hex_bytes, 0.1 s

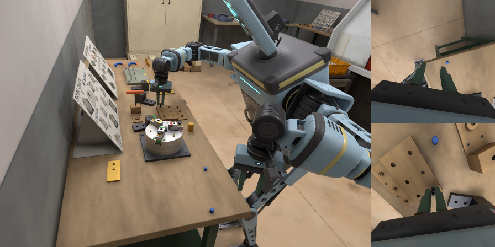R -91 614 1181, -1 100 0, -100 -1 1, 12. L 208 479 463, 0 100 0, -97 0 23, 36. Base. Camera 661, 4 53 85, 100 -8 0

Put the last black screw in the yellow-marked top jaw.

84B80271E7FF8017C3EA7800800800800800800AC5800800800
